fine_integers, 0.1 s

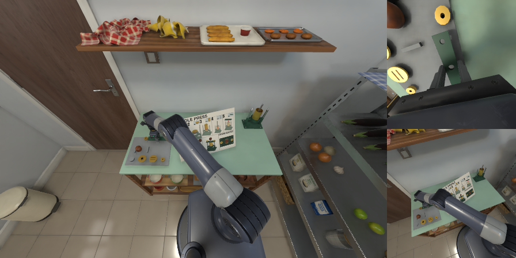R 562 420 48, 0 0 -100, 100 -2 0, 32. Base. Head 0 52. Camera 18 156 848, 62 0 -79, 0 -100 0
56160,42017,4836,-22402,-22013,-35,3180,0,0,0,9,9021

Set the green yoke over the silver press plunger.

56165,42081,10202,-22400,-22013,-20,0,5,15,1,14,9011
